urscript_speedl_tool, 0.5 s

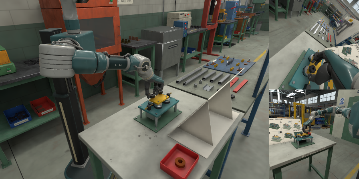R 79 419 747, -1 100 1, 73 0 69, 37, tips 15 21 125, 24 73 125, 6 72 125, -10 40 66, -22 39 59. Base. Camera 566, -1 46 89, 100 3 0

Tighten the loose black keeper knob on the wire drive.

speedl(in_tool([-0.002, 0.000, 0.002, 0.01, -0.01, -1.71]), a=5)
rq_move(156)
set_thumb([0.000, 0.000, 0.000])
set_index([0.000, 0.000, 0.000])
set_middle([0.000, 0.000, 0.000])
set_ring([0.000, 0.000, 0.000])
set_little([0.000, 0.000, 0.000])
set_base([0.000, 0.000, 0.000])
